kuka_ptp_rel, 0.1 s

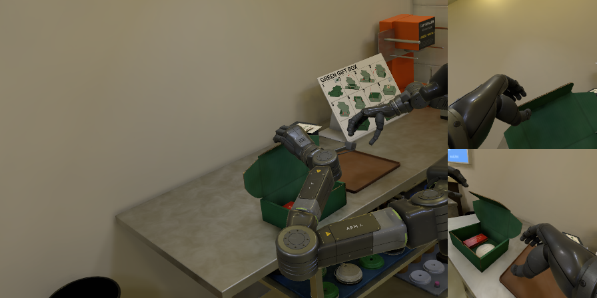R joints 89 68 -62 119 81 -45 47, 516 -164 192, 17 56 -81, 91 22 34, 60, tips 15 10 125, 21 84 126, 4 84 125, -13 85 121, -27 87 109. L joints 91 61 -68 131 10 -52 87, 555 141 278, 78 -36 -51, -53 4 -84, 30, tips 15 -24 124, 21 -69 126, 4 -69 125, -12 -70 121, -27 -72 109. Torso joints 181. Base. Camera -475 1245 914, 71 -59 -38, -67 -73 -14

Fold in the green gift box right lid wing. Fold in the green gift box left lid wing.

R: PTP_REL {A1 -0.02, A2 -1.13, A3 -0.10, A4 -1.50, A5 0.02, A6 -0.07, A7 1.53}
R: GRIP(42.9)
R: SET_thumb({thumb_x 0.0, thumb_y 5.0, thumb_z 0.0})
R: SET_index({index_x 0.0, index_y -6.0, index_z 0.0})
R: SET_middle({middle_x 0.0, middle_y -5.0, middle_z 0.0})
R: SET_ring({ring_x 0.0, ring_y -5.0, ring_z 0.0})
R: SET_little({little_x 0.0, little_y -6.0, little_z 0.0})
L: PTP_REL {A1 4.06, A2 3.48, A3 -3.62, A4 -1.95, A5 7.69, A6 6.24, A7 -2.27}
L: GRIP(29.5)
